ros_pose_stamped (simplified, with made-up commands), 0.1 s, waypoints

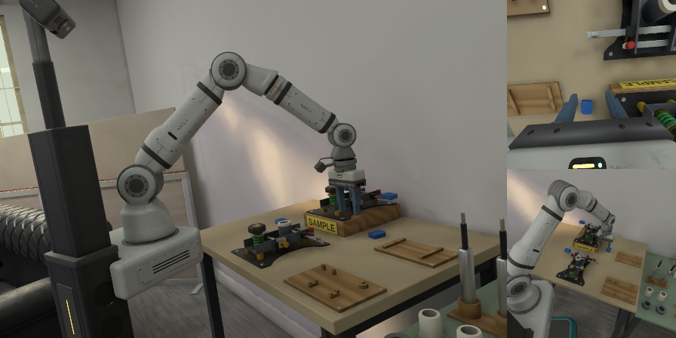R 454 -442 103, 0 1 -100, 38 93 0, 52. Base. Camera -601 -961 417, 77 63 -13, 61 -78 -14
pose: {position: {x: 0.4543, y: -0.4417, z: 0.1026}, orientation: {x: -0.193, y: -0.981, z: -0.003, w: 0.000}}
gripper: {position: 0.0520}
base: {forward: 0.0000, left: 0.0000, turn_left: 0.000}

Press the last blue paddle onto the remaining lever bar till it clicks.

pose: {position: {x: 0.4663, y: -0.4615, z: 0.1026}, orientation: {x: -0.231, y: -0.973, z: -0.001, w: 0.001}}
base: {forward: -0.0003, left: 0.0000, turn_left: 0.000}
